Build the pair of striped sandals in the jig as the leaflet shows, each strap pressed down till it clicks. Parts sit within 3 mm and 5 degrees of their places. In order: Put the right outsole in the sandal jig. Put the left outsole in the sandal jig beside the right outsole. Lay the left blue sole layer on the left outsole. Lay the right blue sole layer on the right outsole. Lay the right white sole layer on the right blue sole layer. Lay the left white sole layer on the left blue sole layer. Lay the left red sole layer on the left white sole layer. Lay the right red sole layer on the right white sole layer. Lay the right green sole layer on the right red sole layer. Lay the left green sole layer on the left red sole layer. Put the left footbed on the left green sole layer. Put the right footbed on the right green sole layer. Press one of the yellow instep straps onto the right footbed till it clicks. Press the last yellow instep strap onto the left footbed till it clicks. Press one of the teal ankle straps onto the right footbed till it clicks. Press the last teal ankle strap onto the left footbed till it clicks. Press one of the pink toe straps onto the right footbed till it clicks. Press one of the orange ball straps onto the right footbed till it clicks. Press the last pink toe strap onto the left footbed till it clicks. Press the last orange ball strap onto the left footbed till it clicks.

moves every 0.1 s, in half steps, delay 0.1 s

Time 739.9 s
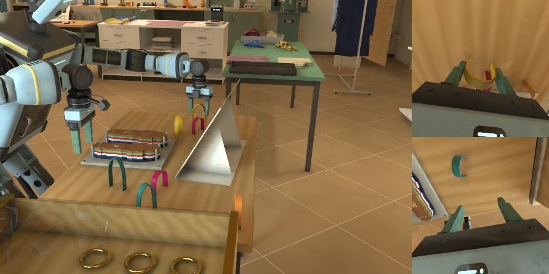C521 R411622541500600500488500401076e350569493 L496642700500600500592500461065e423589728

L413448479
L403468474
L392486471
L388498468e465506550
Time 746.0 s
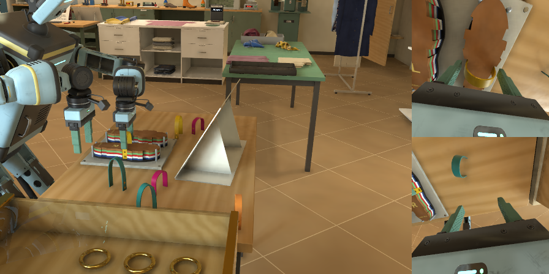C521 R411622541500600500488500401076e350569493 L431643605500600501491501400081e426592682

L500434500
L502446502
L509470507500502502503
L527488527
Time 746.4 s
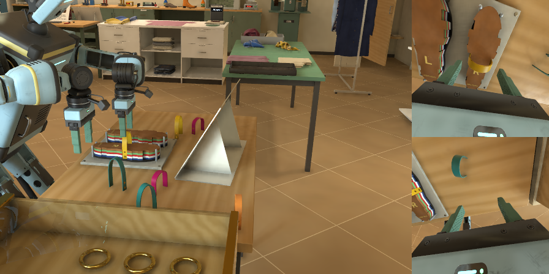C521 R411622541500600500488500401076e350569493 L432631605501600501490501400081e427586682

L550496553500502500500e509490547
L571500581500504498500e510490571
L581500600500504500500e507494584
L578502610500504500500e502498590
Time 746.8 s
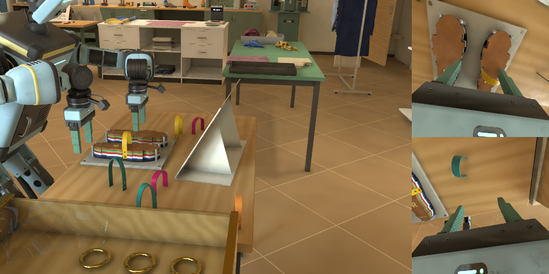C521 R411622541500600500488500401076e350569493 L444630619500600501488501401084e429584692

L569502613500506500500e496498593
L559500614500506500500
L553500615500504500500
L541500614500504498500
